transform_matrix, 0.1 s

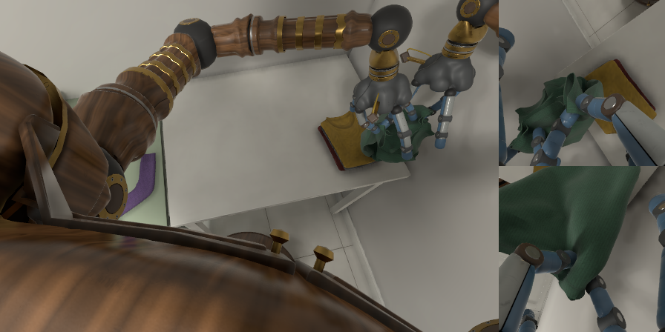R 673 -298 296, -25 -21 -95, 29 -95 13, 3, tips 0 -21 177, 115 0 177, 5 1 177, -126 0 173. L 578 -181 296, -9 -39 -92, -69 69 -23, 0, tips 0 2 177, 116 0 177, -1 -18 175, -115 0 177. Base. Camera 94 20 870, 38 15 -91, 37 -93 0
right matrix: 0.924 0.287 -0.252 0.673 0.238 -0.949 -0.207 -0.298 -0.299 0.131 -0.945 0.296; gripper: 0.003; thumb: 0.000 -0.021 0.177; index: 0.115 0.000 0.177; middle: 0.005 0.001 0.177; ring: -0.126 0.000 0.173
left matrix: -0.720 -0.687 -0.094 0.578 -0.608 0.691 -0.392 -0.181 0.334 -0.225 -0.915 0.296; gripper: 0.000; thumb: 0.000 0.002 0.177; index: 0.116 0.000 0.177; middle: -0.001 -0.018 0.175; ring: -0.115 0.000 0.177
base: 0.000 0.000 0.000

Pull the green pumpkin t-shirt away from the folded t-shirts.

right matrix: 0.924 0.287 -0.252 0.673 0.238 -0.949 -0.207 -0.298 -0.298 0.132 -0.945 0.296; gripper: 0.000; thumb: 0.000 -0.001 0.165; index: 0.116 0.000 0.177; middle: 0.000 -0.029 0.153; ring: -0.129 0.000 0.171
left matrix: -0.720 -0.687 -0.094 0.578 -0.608 0.691 -0.391 -0.181 0.334 -0.225 -0.915 0.296; thumb: 0.000 -0.019 0.161; middle: 0.000 0.011 0.157
